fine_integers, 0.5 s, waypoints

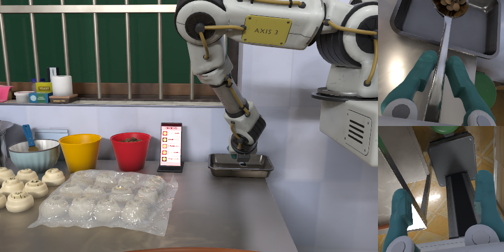R 402 21 319, 0 0 -100, 0 -100 0, 72. L 372 342 102, 81 2 -59, 2 -100 -1, 10. Camera -552 437 388, 97 6 -22, 6 -100 0
40174,2077,31857,31404,-3,-23,7200,37187,34238,10194,-27886,-231,-14121,1011

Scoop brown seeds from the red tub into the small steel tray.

40193,2064,31850,31417,-3,-19,7200,37761,32876,9224,-28133,138,-13885,759
